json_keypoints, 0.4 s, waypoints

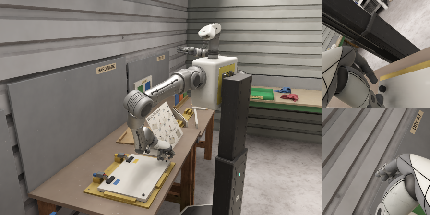R 535 -383 621, 63 77 11, 78 -62 -4, 104, tips 9 -10 133, 25 112 135, 7 113 135, -11 113 131. L 162 316 47, 14 -29 -95, 69 72 -12, 11, tips 17 -31 122, 18 -71 124, 7 -47 80, -11 -43 71. Base. Camera -648 1398 809, 59 -75 -31, -79 -61 0
{"right": {"points": [459.8, -475.3, 607.3, 486.6, -343.9, 623.4, 583.0, -421.2, 618.0], "thumb": [8.8, -9.9, 133.1], "index": [24.9, 112.2, 134.9], "middle": [6.5, 112.7, 135.4], "ring": [-11.4, 113.1, 131.4]}, "left": {"points": [145.5, 350.3, 161.1, 172.7, 327.3, 45.5, 151.1, 304.8, 49.2], "thumb": [16.5, -31.3, 122.1], "index": [18.2, -70.7, 123.7], "middle": [6.9, -47.1, 79.8], "ring": [-10.7, -43.5, 71.3]}, "base": [0.0, 0.0, 0.000]}

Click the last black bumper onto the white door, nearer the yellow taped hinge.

{"right": {"points": [459.8, -475.4, 607.2, 486.6, -344.0, 623.3, 583.0, -421.3, 618.1]}, "left": {"points": [155.3, 358.6, 160.3, 182.6, 335.6, 44.6, 160.7, 312.7, 48.4], "thumb": [16.6, -31.2, 122.1], "index": [18.1, -70.3, 123.6], "middle": [6.9, -47.2, 80.0], "ring": [-10.7, -43.5, 71.5]}}
